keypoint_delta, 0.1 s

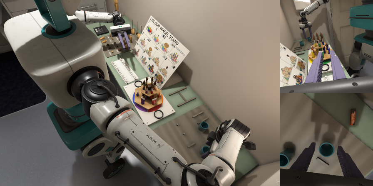R 337 737 189, 0 100 0, -54 0 -84, 62. L -70 586 759, 30 21 -93, -95 0 -30, 20. Base. Camera 787, 2 82 58, 100 -2 0

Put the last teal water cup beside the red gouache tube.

R499507500484501474518501527 L500500500 B500500500
